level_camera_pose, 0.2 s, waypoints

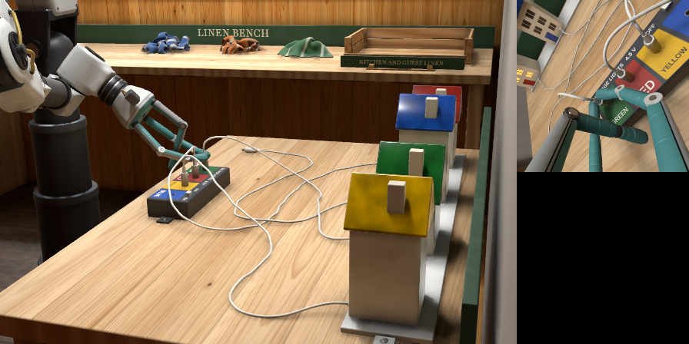R -122 387 1318, 77 62 -14, -61 79 10, 39, tips 0 53 154, 7 -9 196, -10 -9 196. Base. Camera 446, -1 30 95, 100 3 0
R469597579577562486439579510039t500500500i500500500m500500500 B500500500

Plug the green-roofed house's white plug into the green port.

R470595579577563486438578510035i500508502m499510503
